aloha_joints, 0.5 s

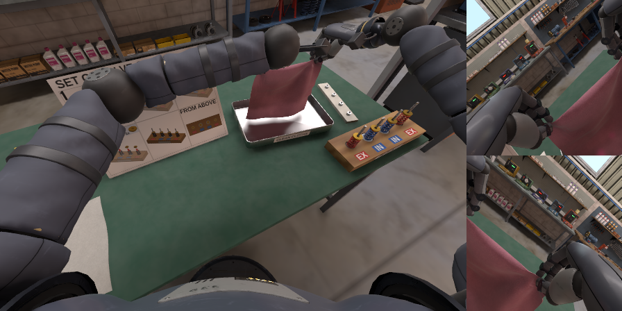R joints 74 48 -58 76 84 -48 -10, 718 -264 225, 32 19 -93, 80 47 37, 0, tips 17 43 122, 22 57 126, 4 52 124, -12 50 122, -28 52 109. L joints 87 1 -81 79 27 -89 80, 657 -81 225, 37 4 -93, -92 -11 -37, 0, tips 16 -42 123, 22 -56 126, 4 -53 124, -12 -49 122, -27 -51 110. Torso joints 689. Base. Head 0 55. Camera 122 0 540, 57 0 -82, 0 -100 0
[1.514, 0.014, -1.408, 1.373, 0.467, -1.555, 1.390, 0.00, 0.016, -0.042, 0.123, 0.022, -0.056, 0.126, 0.004, -0.053, 0.124, -0.012, -0.049, 0.122, -0.027, -0.051, 0.110, 1.292, 0.842, -1.014, 1.328, 1.460, -0.837, -0.179, 0.00, 0.017, 0.043, 0.122, 0.022, 0.057, 0.126, 0.004, 0.052, 0.124, -0.012, 0.050, 0.122, -0.028, 0.052, 0.109, 0.689, 0.000, 0.000, 0.000, 0.002, 0.960]

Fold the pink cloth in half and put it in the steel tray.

[1.530, 0.007, -1.394, 1.281, 0.457, -1.502, 1.350, 0.00, 0.017, -0.055, 0.118, 0.020, -0.045, 0.122, 0.004, -0.051, 0.123, -0.012, -0.049, 0.122, -0.027, -0.051, 0.110, 1.337, 0.735, -0.999, 1.169, 1.484, -0.849, -0.283, 0.00, 0.017, 0.053, 0.118, 0.021, 0.046, 0.122, 0.004, 0.051, 0.123, -0.012, 0.051, 0.122, -0.027, 0.053, 0.109, 0.689, 0.000, 0.000, 0.000, 0.004, 0.959]
